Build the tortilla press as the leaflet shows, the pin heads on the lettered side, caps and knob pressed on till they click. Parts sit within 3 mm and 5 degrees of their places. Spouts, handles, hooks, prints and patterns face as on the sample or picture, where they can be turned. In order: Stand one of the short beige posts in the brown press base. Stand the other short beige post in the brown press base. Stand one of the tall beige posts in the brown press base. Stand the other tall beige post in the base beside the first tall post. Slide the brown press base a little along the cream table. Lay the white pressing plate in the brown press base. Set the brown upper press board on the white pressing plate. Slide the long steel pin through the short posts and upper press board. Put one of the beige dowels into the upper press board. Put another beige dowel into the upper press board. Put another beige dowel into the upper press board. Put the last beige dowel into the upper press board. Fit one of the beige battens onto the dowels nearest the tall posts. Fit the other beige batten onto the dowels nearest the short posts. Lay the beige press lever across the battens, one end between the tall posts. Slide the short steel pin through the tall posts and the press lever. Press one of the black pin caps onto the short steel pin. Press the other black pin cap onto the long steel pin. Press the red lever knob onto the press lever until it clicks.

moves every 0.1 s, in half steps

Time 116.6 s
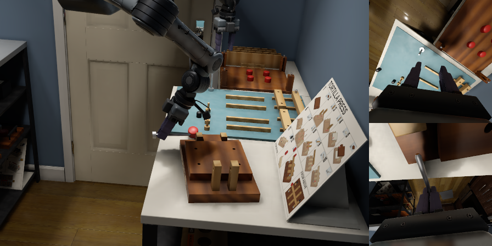C527 R490675573454589496510500400007e485567534 L549642708500600500594500534046e519548769

R514534497498500500500
R510518501
hold
hold
hold
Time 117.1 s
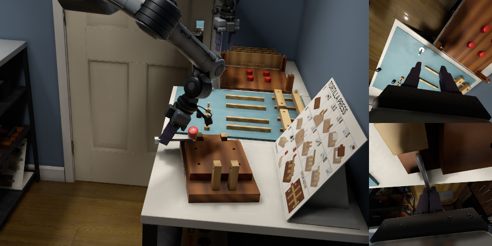C527 R492680573454588495510500400007e487570537 L549642708500600500594500534046e519548769

R506500504
R515500507500502500500
R519500507
R520500503
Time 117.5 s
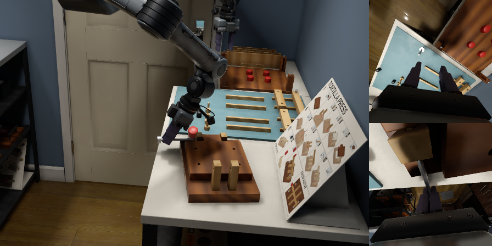C527 R494680574454588495509500400007e488570538 L549642708500600500594500534046e519548769

R524500502
R530498504
R532498504
R530500504
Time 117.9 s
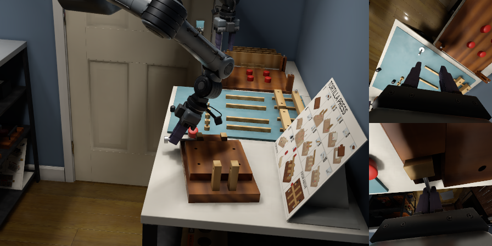C527 R500680574453588496509500400007e491570542 L549642708500600500594500534046e519548769

R528500502
R524500502
hold
hold
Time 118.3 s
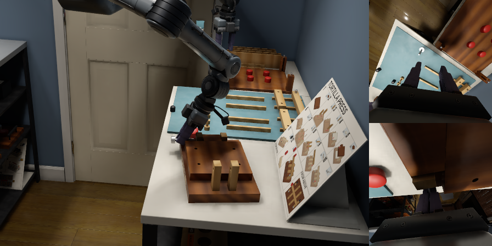C527 R505680575453588496509500400007e493570545 L549642708500600500594500534046e519548769

R500500500
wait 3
R500500500500500500510
R500500500500500500507
hold
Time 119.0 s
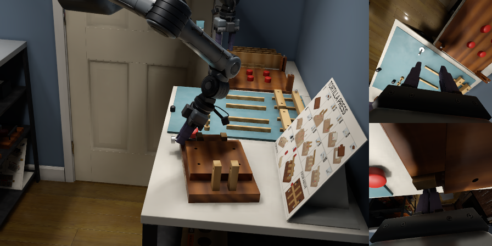C527 R505680575454588496509500400012e493570545 L549642708500600500594500534046e519548769

hold
R500492500
R498478500500500498500
R492470499501500490500
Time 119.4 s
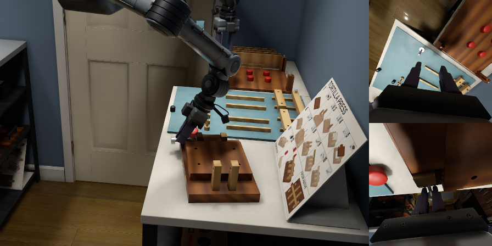C527 R505678575454589495509499400014e493569544 L549642708500600500594500534046e519548769

R482468497503500480500
R472476496502500472500
R470492498504500468500
R470502498504500468500
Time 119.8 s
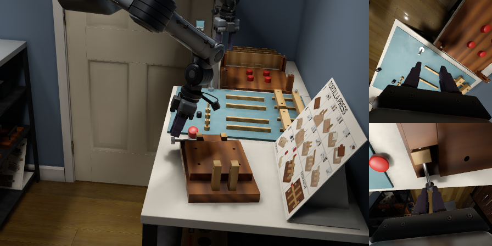C527 R500673574473596497509499400014e481564530 L549642708500600500594500534046e519548769

R470504498504500468500
R472512498504500468500
R474528498504500472500e446512468
R488534501503500482500
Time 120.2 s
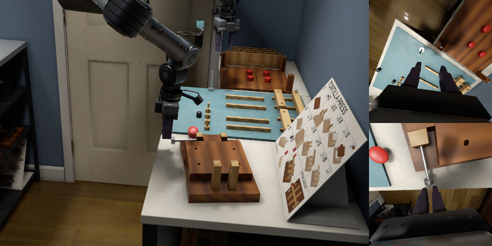C527 R493676574496600499509500400014e468565520 L549642708500600500594500534046e519548769

R514528501501500492500
R534518502
R542508505
R544502505
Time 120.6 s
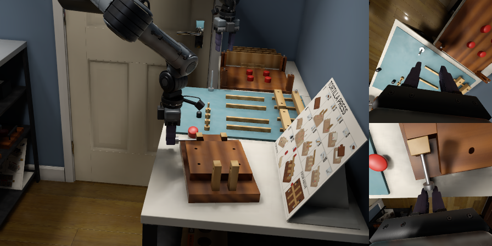C527 R499681574500600500509500400014e470567522 L549642708500600500594500534046e519548769

R546498505
R544498505
R542498503
R534500504
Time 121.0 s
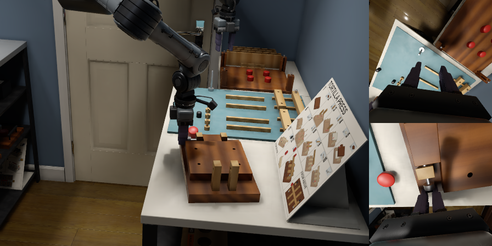C527 R508680575500600500509500400014e475567526 L549642708500600500594500534046e519548769

R524500502
R514500501
hold
hold
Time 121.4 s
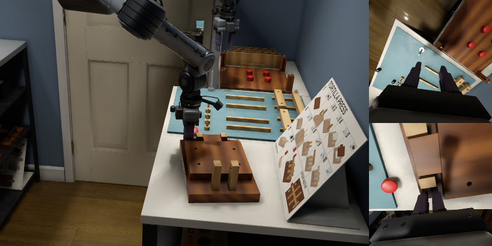C527 R512680575499600500509500400014e477567527 L549642708500600500594500534046e519548769

hold
R496488498500502498500
R490476497
R490458497e491472489
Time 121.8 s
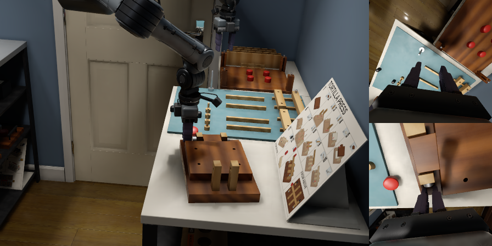C527 R511677575500600500508500400014e476566526 L549642708500600500594500534046e519548769

R498444504e497464492
R514444523500502500500
R523454546500506502500
R535468568500508500500
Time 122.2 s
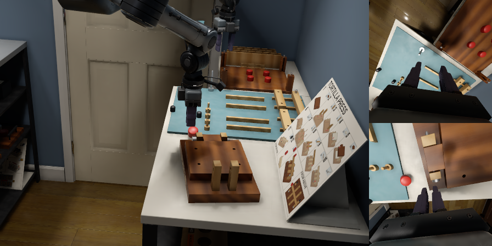C527 R515665582500600500505500400014e479560527 L549642708500600500594500534046e519548769

R540480579500510500512
R542486583500510502500
R544488585500510500500
R544488583500510500500e555498572
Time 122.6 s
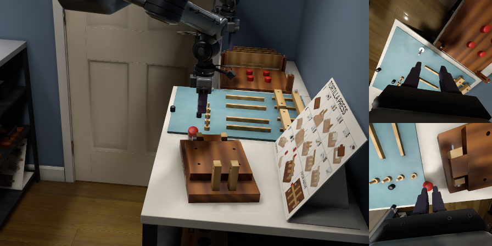C527 R524662601500600500497500400016e492561541 L549642708500600500594500534046e519548769

R540492579500508500500
R532512560500506500500
R519536539500504500500
R507538518
